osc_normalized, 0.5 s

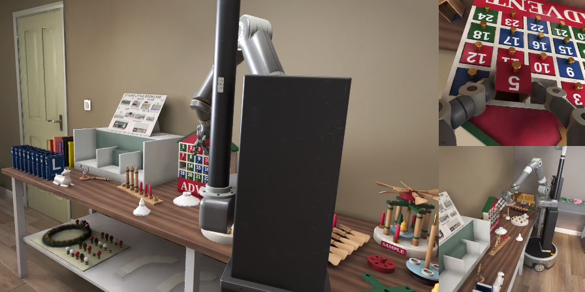R 604 372 273, 58 -6 -81, 11 99 0, 38, tips 0 -32 176, 30 95 177, 0 29 178, -30 95 176. Base. Camera -684 -17 517, 95 27 -16, 28 -96 5

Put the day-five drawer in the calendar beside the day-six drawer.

[0.000, 0.000, 0.000, 0.000, 0.000, 0.000, 0.28, 0.000, -0.114, 0.016, 0.000, 0.079, -0.041, 0.000, 0.137, 0.027, 0.000, 0.075, -0.036, 0.000, 0.000, 0.000]
